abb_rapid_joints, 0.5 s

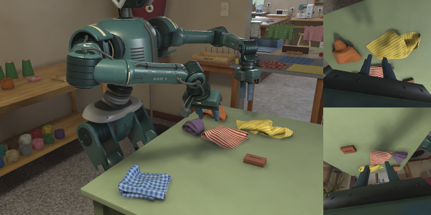R joints 95 50 -102 106 115 -54 -49, 446 -96 968, -1 58 -81, -100 -8 -5, 44. L joints 80 61 -84 108 -96 85 108, 447 278 928, 6 -4 -100, 88 -48 7, 29. Torso joints 390. Base. Camera 849 -977 1362, -52 78 -35, 83 55 -2
T_ROB_R: MoveAbsJ [95.3,49.6,-101.8,106.3,115.2,-53.6,-48.7], vmax, fine, tool0;
T_ROB_R: g_MoveTo 43.7;
T_ROB_L: MoveAbsJ [80.4,61.4,-83.5,108.4,-95.9,85.4,108.2], vmax, fine, tool0;
T_ROB_L: g_MoveTo 29.3;
Set_torso [389.7];
Set_base [0.0,0.0,0.0];

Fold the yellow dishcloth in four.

T_ROB_R: MoveAbsJ [95.2,49.6,-101.8,106.2,115.2,-53.5,-48.8], vmax, fine, tool0;
T_ROB_L: MoveAbsJ [72.8,62.2,-87.9,108.7,-102.1,79.0,112.4], vmax, fine, tool0;
T_ROB_L: g_MoveTo 36.3;
Set_torso [390.6];
Set_base [0.0,-0.2,0.0];
